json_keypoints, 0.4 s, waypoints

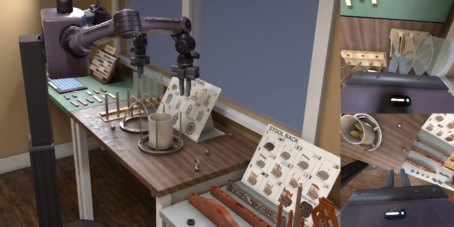R 501 -332 367, 1 0 -100, 68 -73 1, 18. L 515 533 185, 0 0 -100, 97 23 0, 5. Base. Camera -79 -1969 990, 28 88 -38, 95 -30 0
{"right": {"points": [499.8, -331.5, 487.5, 487.7, -317.8, 367.4, 513.5, -345.6, 367.6]}, "left": {"points": [514.8, 533.3, 304.6, 527.1, 536.3, 184.6, 503.1, 530.6, 184.6]}, "base": [0.0, 0.0, 0.000]}

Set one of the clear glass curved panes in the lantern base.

{"right": {"points": [498.7, -332.0, 487.7, 486.7, -318.3, 367.6, 512.4, -346.2, 367.9]}, "left": {"points": [497.5, 461.8, 452.6, 508.2, 461.0, 332.6, 488.2, 463.1, 332.5]}, "base": [-0.1, 0.0, 0.000]}
